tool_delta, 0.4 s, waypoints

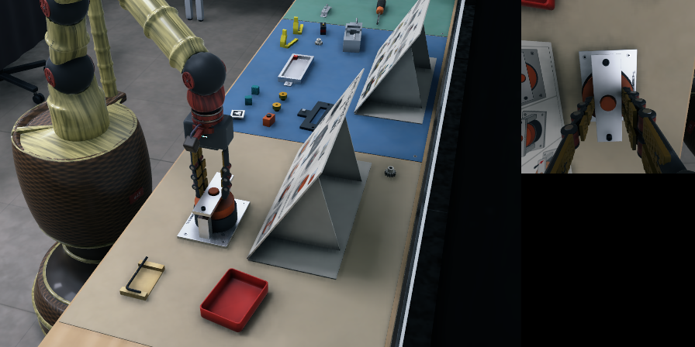R -120 834 1064, 0 100 0, -95 -1 31, 41. Base. Camera 933, -1 60 80, 100 2 0

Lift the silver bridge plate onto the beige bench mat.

R500503471500500500489
